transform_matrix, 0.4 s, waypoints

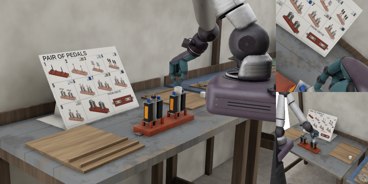R 344 -219 958, 1 0 -100, 95 -31 1, 0, tips 16 42 121, 23 50 122, 6 43 73, -10 40 65, -22 39 59. Base. Camera -82 1117 1261, 40 -89 -24, -91 -41 1
matrix: 0.313 0.950 0.007 0.344 0.950 -0.313 0.001 -0.219 0.003 0.007 -1.000 0.958; gripper: 0.000; thumb: 0.016 0.042 0.121; index: 0.023 0.050 0.122; middle: 0.006 0.043 0.073; ring: -0.010 0.040 0.065; little: -0.022 0.039 0.059
base: 0.000 0.000 0.000

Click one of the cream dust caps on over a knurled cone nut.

matrix: 0.313 0.950 -0.006 0.344 0.950 -0.313 0.001 -0.220 -0.001 -0.006 -1.000 0.957; thumb: 0.015 0.035 0.124; index: 0.016 0.058 0.125; middle: 0.006 0.044 0.073; little: -0.021 0.039 0.059
